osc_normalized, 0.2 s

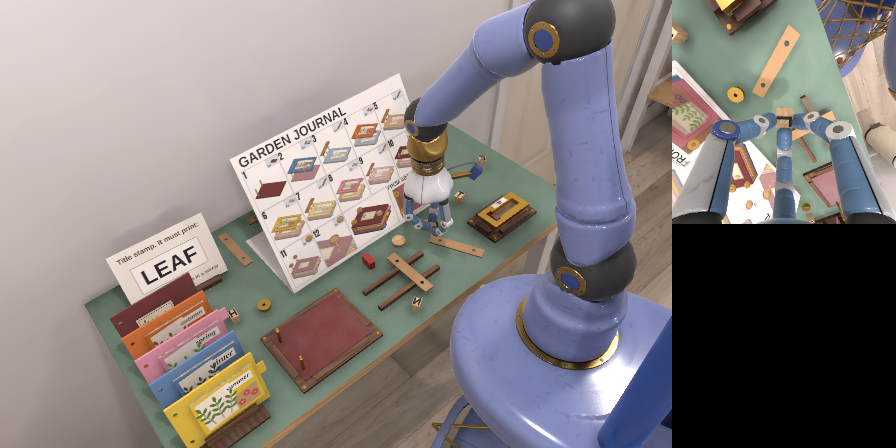R 361 -105 93, -8 0 -100, -18 98 1, 11, tips 0 -18 147, 14 10 146, -5 3 142. Base. Camera 44 602 908, 43 -55 -72, -83 -55 -8

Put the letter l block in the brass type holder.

[-0.156, -0.294, -0.007, 0.030, 0.010, 0.252, 1.00, 0.000, 0.000, 0.000, 0.009, -0.004, 0.001, 0.000, 0.000, 0.000, 0.000, 0.000, 0.000]
